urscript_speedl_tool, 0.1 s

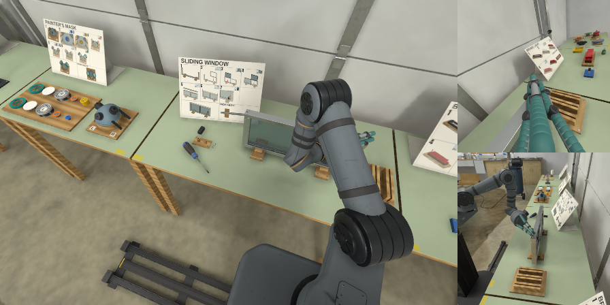R 495 607 494, 93 8 36, 35 -46 -82, 10. Base. Camera 880, 0 82 57, 100 0 0

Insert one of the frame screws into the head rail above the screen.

speedl(in_tool([-0.001, 0.000, -0.010, 0.00, 0.00, 0.00]), a=5)
rq_move(254)
set_base([0.000, 0.000, 0.00])
